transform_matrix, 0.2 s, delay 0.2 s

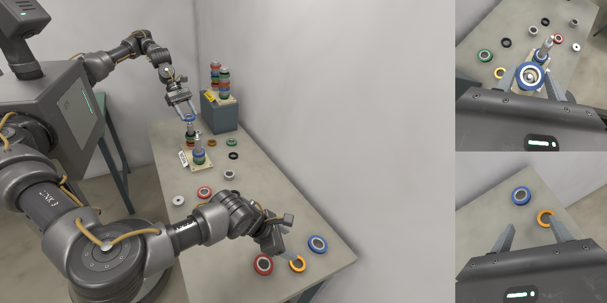R 716 -456 65, 69 -12 -71, -18 -98 -1, 71. L 490 145 196, 34 -62 -71, -87 -49 0, 57. Base. Camera 457 -729 667, 19 76 -62, 97 -23 1
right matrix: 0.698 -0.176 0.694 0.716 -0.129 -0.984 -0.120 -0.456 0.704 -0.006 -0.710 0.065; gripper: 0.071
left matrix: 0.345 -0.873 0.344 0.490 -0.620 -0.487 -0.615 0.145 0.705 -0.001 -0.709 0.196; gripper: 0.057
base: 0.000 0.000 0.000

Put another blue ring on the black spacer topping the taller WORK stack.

right matrix: 0.681 -0.279 0.677 0.734 -0.196 -0.960 -0.199 -0.493 0.705 0.003 -0.709 0.065
left matrix: 0.341 -0.877 0.340 0.489 -0.620 -0.481 -0.620 0.143 0.707 0.001 -0.707 0.177; gripper: 0.047
